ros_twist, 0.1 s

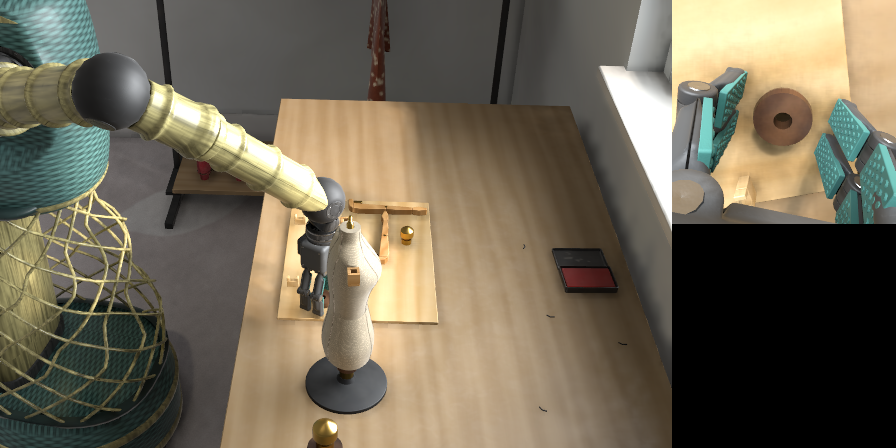R 748 -245 26, 0 0 -100, -35 -94 0, 65. Base. Camera 1039 -1628 1220, -15 80 -58, 98 20 1

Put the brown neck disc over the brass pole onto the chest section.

twist: {linear: {x: 0.000, y: 0.000, z: 0.000}, angular: {x: 0.00, y: 0.00, z: 0.00}}
gripper: {position: 0.025}
cmd_vel: {linear: {x: 0.000, y: 0.000}, angular: {z: 0.00}}
